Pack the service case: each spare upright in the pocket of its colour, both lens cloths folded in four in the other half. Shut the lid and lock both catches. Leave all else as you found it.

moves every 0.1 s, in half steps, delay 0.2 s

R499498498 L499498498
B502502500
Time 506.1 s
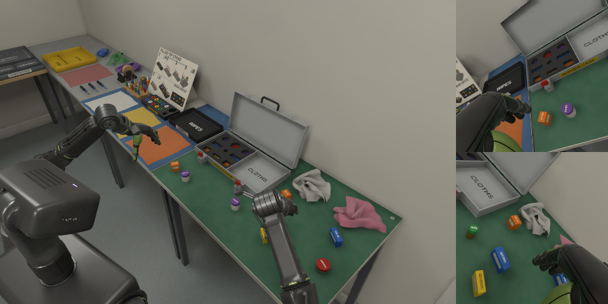C538 R536690404499600501555500583096t515488623i521606624m504606625r487607622l472604602e540674315 L423670473500600499444499417096t515512623i521394624m504394625r487393622l472396602e346662438

B507507499
B514514498
B521521497
B528527496
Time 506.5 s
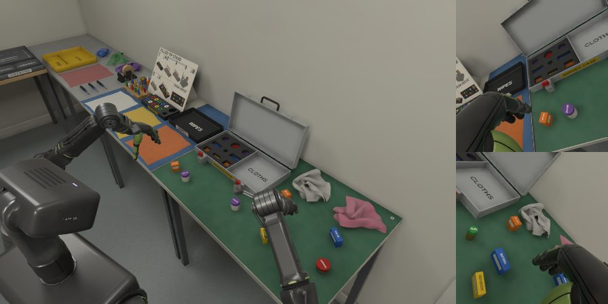C538 R536690405499600501556500583096t515488623i521606624m504606625r487607622l472604602e539674317 L423670475500600499444500417096t515512623i521394624m504394625r487393622l472396602e346662440

B534533496
B539538495
B543542494
B546544494
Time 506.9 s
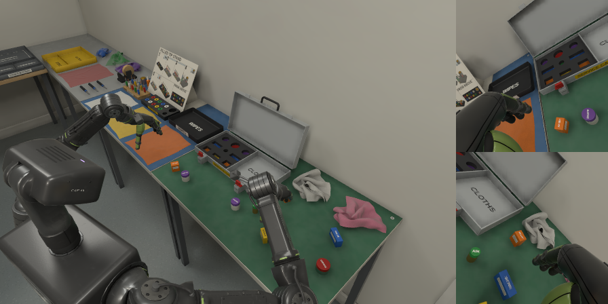C538 R534690422499600501557500582096t515488623i521606624m504606625r487607622l472604602e536674331 L422670493500600499443499418096t515512623i521394624m504394625r487393622l472396602e345663456

B548547494
B549548493
B549548493
B549547493
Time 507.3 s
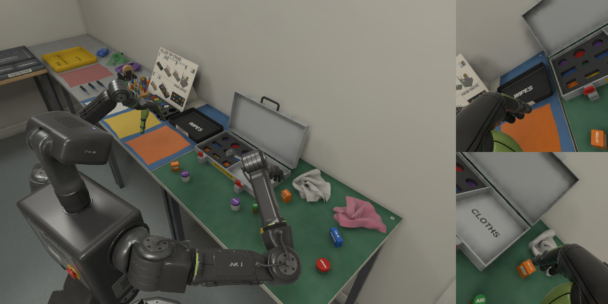C538 R531690448499600501558500581096t515488623i521606624m504606625r487607622l472604602e532674355 L420670521500600499441499419096t515512623i521394624m504394625r487393622l472396602e342662484

B547546494
B544543494
B539539495
B534534495
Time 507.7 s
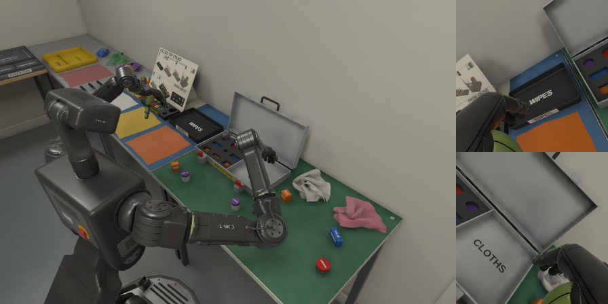C538 R528690474499600500560500580096t515488623i521606624m504606625r487607622l472604602e527674382 L419670549500600499440499420096t515512623i521394624m504394625r487393622l472396602e340662515

B529528496
B523522497
B516515498
B509509499
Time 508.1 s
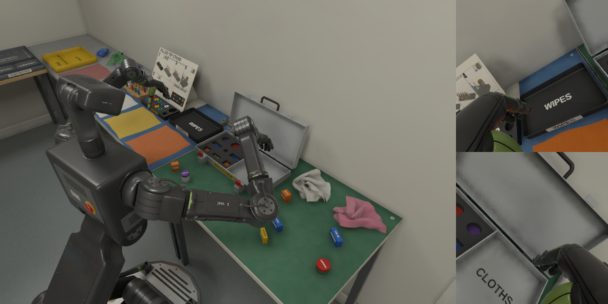C538 R526690492500600500561500579096t515488623i521606624m504606625r487607622l472604602e524674401 L418670569500600499439499421096t515512623i521394624m504394625r487393622l472396602e339662536

hold
hold
hold
hold
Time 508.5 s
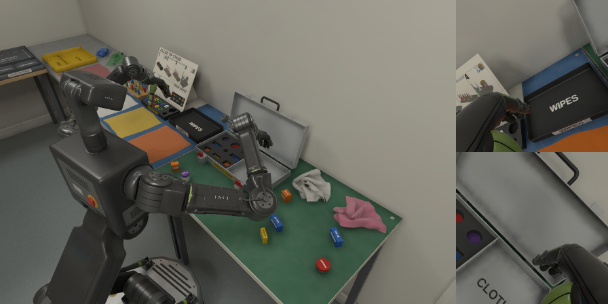C538 R526690496499600500561500579096t515488623i521606624m504606625r487607622l472604602e523674407 L418670573500600499438499421096t515512623i521394624m504394625r487393622l472396602e339662543

hold
hold
hold
hold
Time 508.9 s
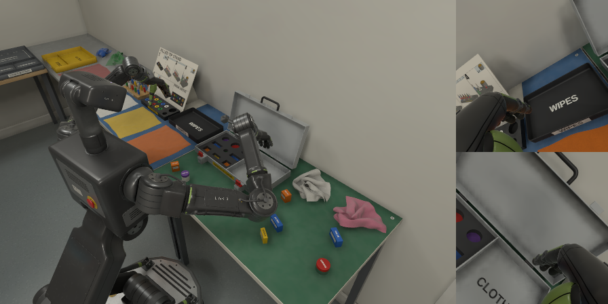C538 R526690496499600500561500579096t515488623i521606624m504606625r487607622l472604602e523674407 L418670573500600499438499421096t515512623i521394624m504394625r487393622l472396602e339662543

hold
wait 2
Ri501500500r500494501l500499500
Ri502500500m501500500r500467498l502482507
Rm502500500r502439474l505451500
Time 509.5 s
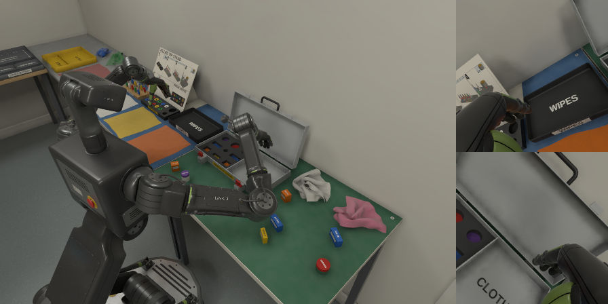C538 R526690496499600501561500579096t515488623i521606624m504606625r487607622l472604602e523674407 L418670573500600499438499421096t515512623i521394624m504394625r487393622l472396602e339662543

Rm502500500r502447453l507439474
Ri501500500r504473453l505459452
Rr502494475l503487463
Rr500499492l500500483
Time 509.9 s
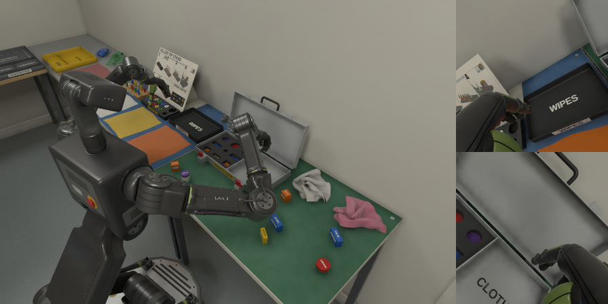C538 R526690496499600501561500579096t515488623i523606624m506606625r489545595l476552600e523674407 L418670573500600499438499421096t515512623i521394624m504394625r487393622l472396602e339662543

Rr500501495l500501495
R496500493t500510501i500486501m500489500
R488506480500502500500t500512501i500485501m500488500
R480512464500506500500t500513501i500489500m500488500r500500499
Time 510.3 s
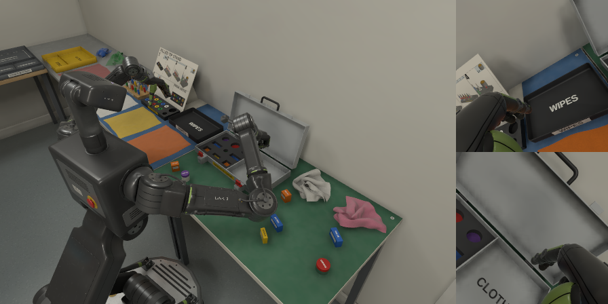C538 R526690496499600501561500579096t515488623i524605624m506606625r490540569l478538561e523674407 L418670573500600499438499421096t515512623i521394624m504394625r487393622l472396602e339662543

R473518449500508500500t500505500m500495500
R469520440500508500500t500504500m500495500
R465524435500508500500t500505500i500497500m500498500l501500499
R463524433500510500500t500502500i500499500m500498500
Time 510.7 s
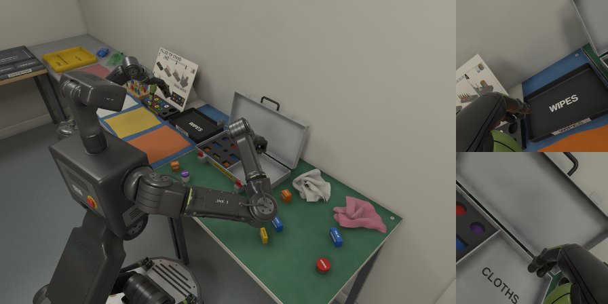C538 R522693489500600501564500577075t515502624i524590625m506592625r490541566l478539560e523675401 L418670573500600499438499421096t515512623i521394624m504394625r487393622l472396602e339662543

R463524433498510501500
R463524435498508501500i500501500
R463526435498508501500
R466524437498508501500
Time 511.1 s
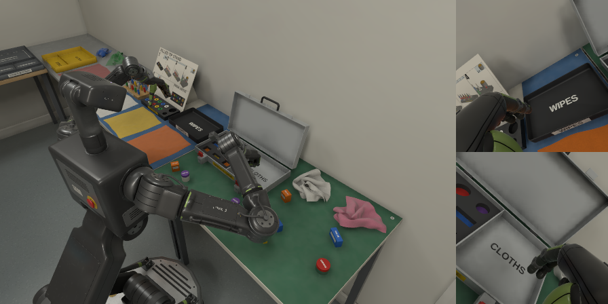C538 R515698475500600501569499572070t515505624i524589625m506590625r490540566l479539559e522675388 L418670573500600499438499421096t515512623i521394624m504394625r487393622l472396602e339662543

R470520444500508500500
R476514459500506500500
R487506477
R495502491498502501500
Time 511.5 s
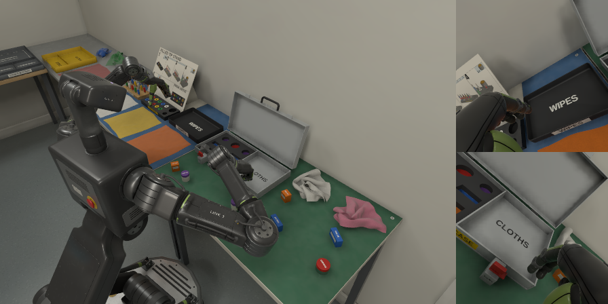C538 R508703462500600501573499568070t515504624i524589625m506590625r490540566l479539559e520672376 L418670573500600499438499421096t515512623i521394624m504394625r487393622l472396602e339662543

hold
hold
hold
hold
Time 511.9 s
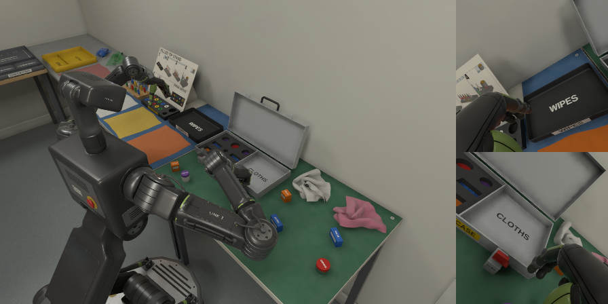C538 R506705459500600500575500567070t515504624i524589625m506590625r490540566l479539559e520671374 L418670573500600499438499421096t515512623i521394624m504394625r487393622l472396602e339662543

hold
hold
R499496498
hold
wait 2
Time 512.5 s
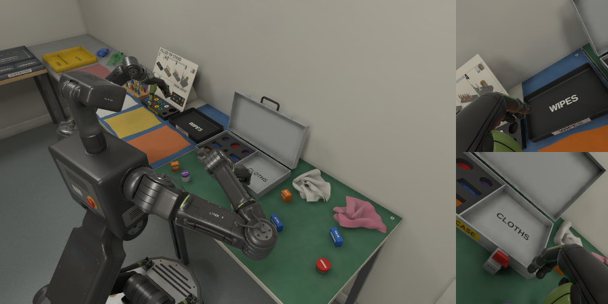C538 R506704459500600500574500567070t515504624i524589625m506590625r490540566l479539559e520671374 L418670573500600499438499421096t515512623i521394624m504394625r487393622l472396602e339662543

R499508496501498502500t500505500i500495500m500495500
R498520492501494502500
R497530490500490500500t500505500i500495500m500495500
R497538488500490500500t500501500i500499500m500499500
R496542487500488500500t500508500i500496500m500496500r500500499
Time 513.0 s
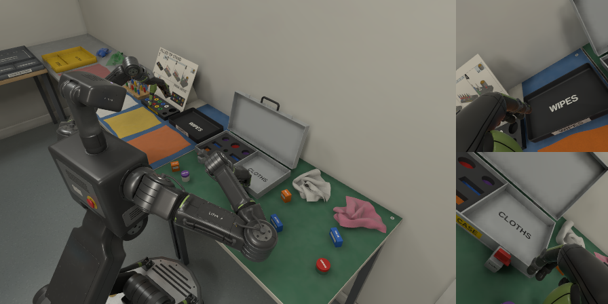C538 R506707458499600500573501568063t515508624i524585625m506586625r490540566l479539559e519670371 L418670573500600499438499421096t515512623i521394624m504394625r487393622l472396602e339662543

R494544487502488499500t500502500i500498500m500498500r500499500
R493540491502490499500t500507500i500496500m500496500r500500499
R496532495502490499500t500498500i500501500m501500500r500500501
R499524496500492500500i500501500
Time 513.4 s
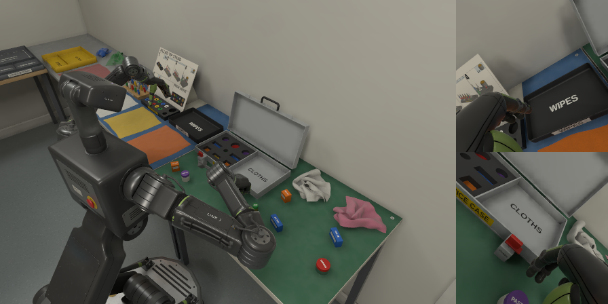C538 R506714456500600499568501574055t515513625i524582625m506583625r490540565l479539559e517668365 L418670573500600499438499421096t515512623i521394624m504394625r487393622l472396602e339662543

R499518498500496500500m500501500
R498508499500498500500
R498502499
hold
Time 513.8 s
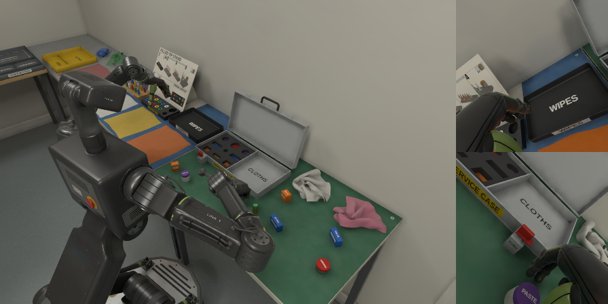C538 R505722456500600500563500578055t515512624i524582625m507582625r490540566l479539559e516668363 L418670573500600499438499421096t515512623i521394624m504394625r487393622l472396602e339662543

hold
R500498500t500505500i500495500m500495500
R502498501
Rt500505500i500495500m500495500
Rt500504500i500495500m500495500
Rt500504500i500495500m500495500
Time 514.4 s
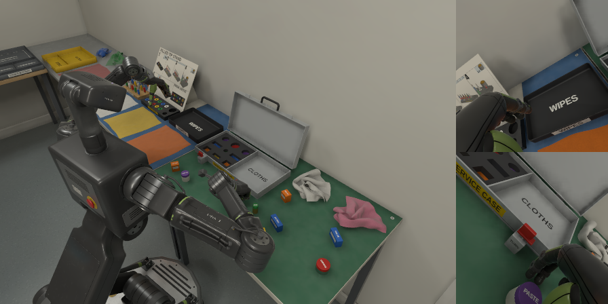C538 R505722456500600500563500578048t515515625i524578625m506578625r490540566l479539559e516668364 L418670573500600499438499421096t515512623i521394624m504394625r487393622l472396602e339662543

Rt500504500i500495500m500495500
Rt500504500i500495500m500495500
Rt500505500i500495500m500495500
Rt500499500i500495500m500495500
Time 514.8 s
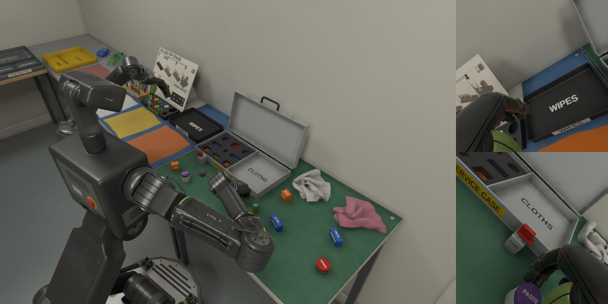C538 R506722456500600500563500578038t515520625i524572625m506572625r490540566l479539559e516668364 L418670573500600499438499421096t515512623i521394624m504394625r487393622l472396602e339662543

Ri500499500m500495500
Rt500503500i500499500m500499500
Rt500510498i500497499m500499499r500500499
Rt501514498i499494499m500496498r500500497l500500497
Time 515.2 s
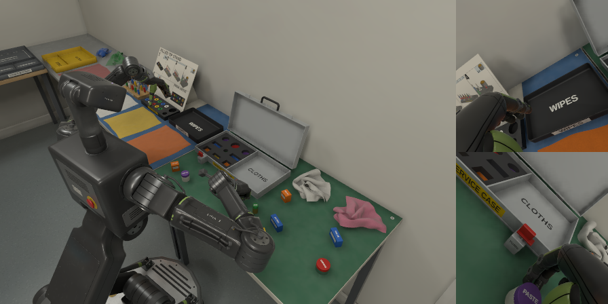C538 R506722456500600500563500578033t515519625i524568626m506566626r490540566l479539559e516668364 L418670573500600499438499421096t515512623i521394624m504394625r487393622l472396602e339662543

Rt501510498i499495499
R500494500t501510498i499494498m500494498r500500497
R500478500r500500497l501501498
R498456499t501511498r500500497l501501498
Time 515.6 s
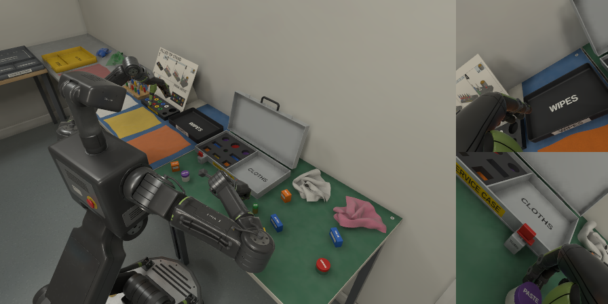C538 R505722456500600500563500578030t515522624i524568626m506566625r490540564l479539557e516668364 L418670573500600499438499421096t515512623i521394624m504394625r487393622l472396602e339662543

R499434498r500500497l501501498
R501420504500498500500t501512498i499494499r500500497l500500498
R499418511t501514497i499493499m500494498l500500498
R500428521t501515496m500493497r500501498l500500498
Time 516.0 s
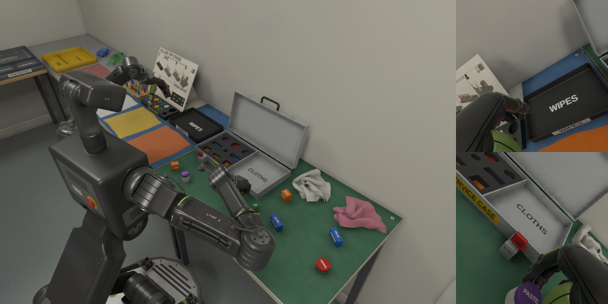C538 R506714456500600500563500578030t515522624i524567625m506566625r491540560l479540554e516665363 L418670573500600499438499421096t515512623i521394624m504394625r487393622l472396602e339662543

R506452546t501515497i499492498l500501498
R511474572r499501498
R511490586500498500500r499501499
R513496592
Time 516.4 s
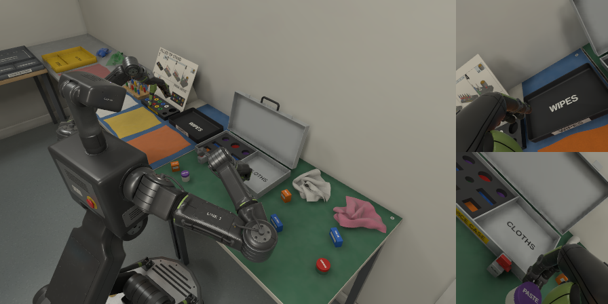C538 R506701459500600500562500578029t515523624i524567626m507566625r491541558l479540552e520668372 L418670573500600499438499421096t515512623i521394624m504394625r487393622l472396602e339662543

R514498594r500502499l500501500
R513496592
R513496592
R515496593501498498500
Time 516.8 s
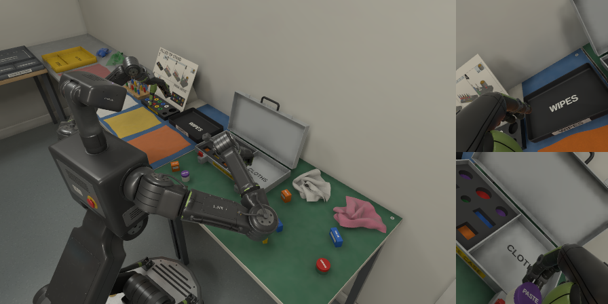C538 R509699481499600500561501579029t515522624i524567625m507566625r490542556l478541551e522677395 L418670573500600499438499421096t515512623i521394624m504394625r487393622l472396602e339662543

R515498593
R515498591
R517496591e480500578
R517498591
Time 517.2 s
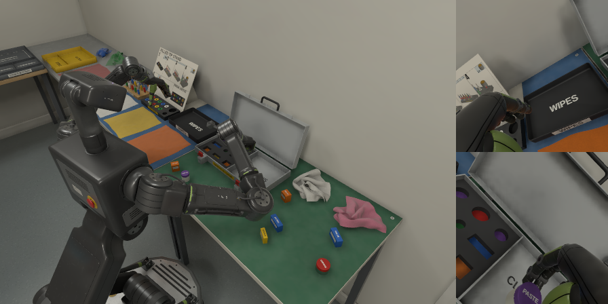C538 R512699501499600499560501580029t515522625i524567625m507566625r490543556l478542551e521678414 L418670573500600499438499421096t515512623i521394624m504394625r487393622l472396602e339662543

R517500593
R516504589504500499500
R515520577
R515538560
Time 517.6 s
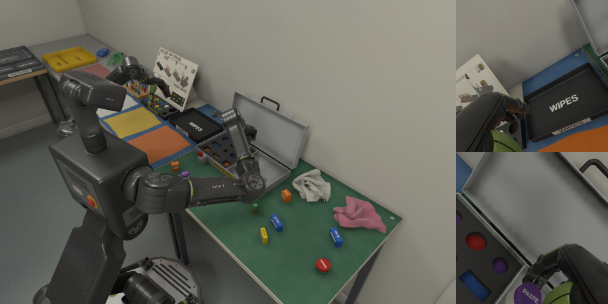C538 R515699522499600499560501580029t515522625i524567625m507566625r490543556l478542551e516677431 L418670573500600499438499421096t515512623i521394624m504394625r487393622l472396602e339662543

R512550544
R508554529502498499500t502515497m499494498
R507548517
R507534510e486520508
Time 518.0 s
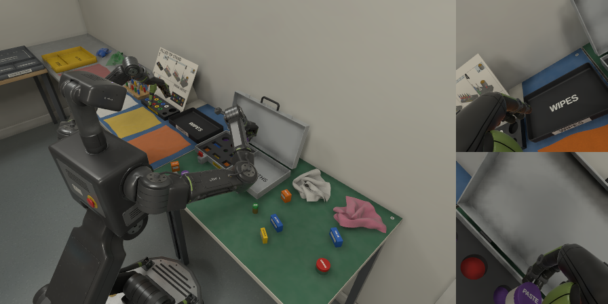C538 R518706536499600499560501580029t515522625i524567625m507566625r490543556l478542551e510676442 L418670573500600499438499421096t515512623i521394624m504394625r487393622l472396602e339662543

R503518503
hold
hold
hold
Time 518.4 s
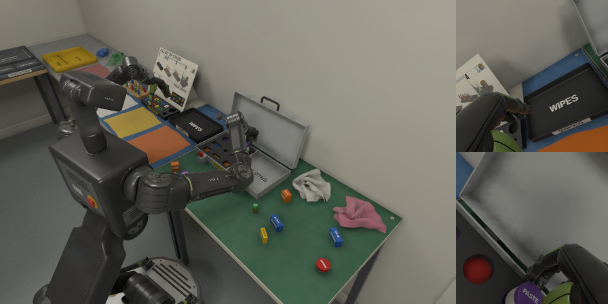C538 R518714539499600499559501580029t515522625i524567625m506566625r490543556l478542551e507680444 L418670573500600499438499421096t515512623i521394624m504394625r487393622l472396602e339662543

hold
hold
R501498498
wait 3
R501498496
R501500496
R503504495
R503506497
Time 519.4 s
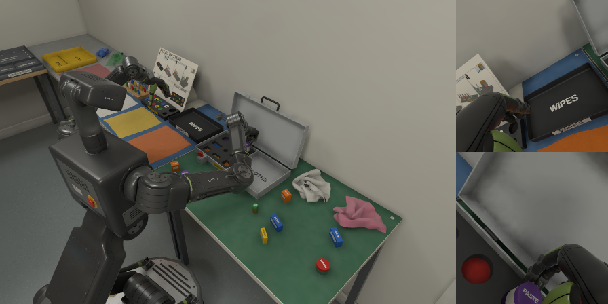C538 R519715539500600500560500580029t515522625i524567625m506566625r490543556l478542551e508680443 L418670573500600499438499421096t515512623i521394624m504394625r487393622l472396602e339662543

R503506497
R499506498
R499508498
R499508498t501515497m500495499
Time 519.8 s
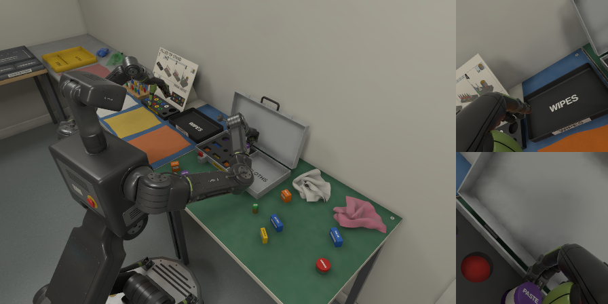C538 R519716539500600500560500580029t515522625i524567625m506565625r490543556l478542551e508680443 L418670573500600499438499421096t515512623i521394624m504394625r487393622l472396602e339662543

R501508498
R501510496
R501508496
R501508498
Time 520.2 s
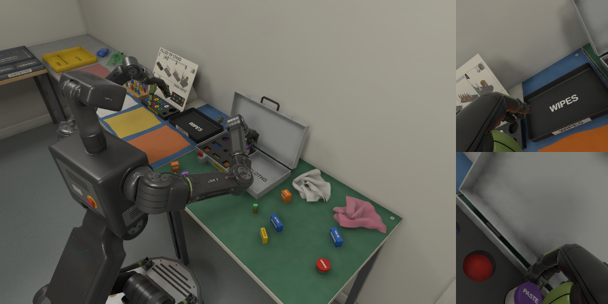C538 R519718539500600500559500580029t515522625i524567625m506566625r490543556l478542551e507681443 L418670573500600499438499421096t515512623i521394624m504394625r487393622l472396602e339662543

R501508498
R499506498
R501504498
R501504496
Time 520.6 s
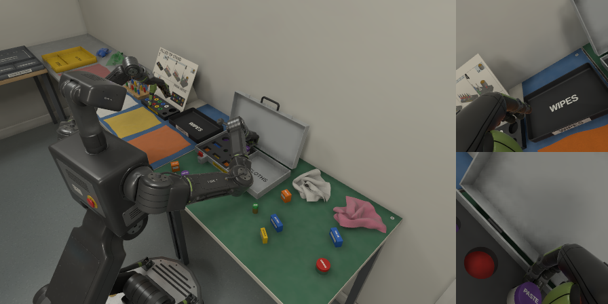C538 R519721539499600500560500580029t515523625i524567625m506566626r490543556l478542551e507682443 L418670573500600499438499421096t515512623i521394624m504394625r487393622l472396602e339662543

R501498498
hold
hold
hold
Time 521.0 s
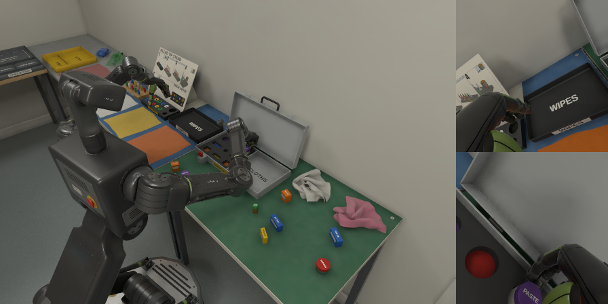C538 R519721539500600500560500580029t515522625i524567625m506565625r490543556l478542551e507682443 L418670573500600499438499421096t515512623i521394624m504394625r487393622l472396602e339662543

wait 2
Rt501514497
R501498496t500507499i499496499m500498499
Rt500499500i500501500m500501500
Rt500498500i500502500m500502500
Rt500496500i500504500m500504500
Rt500494500i500507500m500510500r500499502l500499502
Rt500497500m500511500r500497504l501498503
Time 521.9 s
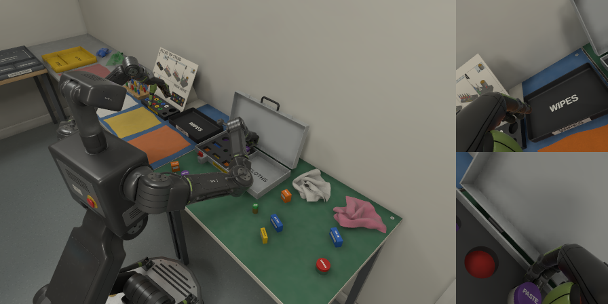C538 R519721539500600500560500580032t515520625i524569626m506567625r490543556l478542551e507682443 L418670573500600499438499421096t515512623i521394624m504394625r487393622l472396602e339662543

Rt500500499m501510500r500498506l501498506
Rt500502500m501509501r500499504l500500504
Rl500500503
Rm500508501r500500502l500500502
